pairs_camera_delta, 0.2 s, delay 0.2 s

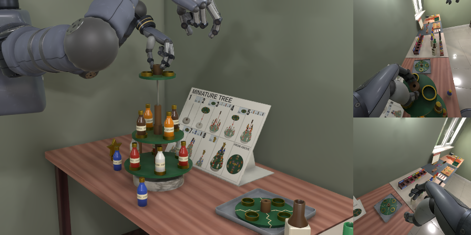R 57 -208 1063, 18 77 61, 91 11 -41, 43, tips 14 18 124, 24 75 125, 6 76 125, -10 40 66, -22 39 60. L -61 -174 1482, -8 99 -8, -94 -5 34, 20, tips 15 -27 124, 24 -63 126, 6 -61 125, -10 -43 56, -22 -42 51. Base. Camera 1409, 0 -97 -26

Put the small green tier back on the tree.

R: position x=+0 y=+0 z=+0 grip=+1 thumb thumb_x=+0 thumb_y=+0 thumb_z=+0 index index_x=+0 index_y=+0 index_z=+0 middle middle_x=+0 middle_y=+0 middle_z=+0 ring ring_x=+0 ring_y=+0 ring_z=-1 little little_x=+0 little_y=+0 little_z=+0 | L: position x=+0 y=+15 z=+5 grip=-15 thumb thumb_x=+4 thumb_y=-22 thumb_z=-7 index index_x=-2 index_y=+15 index_z=-5 middle middle_x=+0 middle_y=+8 middle_z=-4 ring ring_x=+0 ring_y=+0 ring_z=+0 little little_x=+1 little_y=+0 little_z=+0
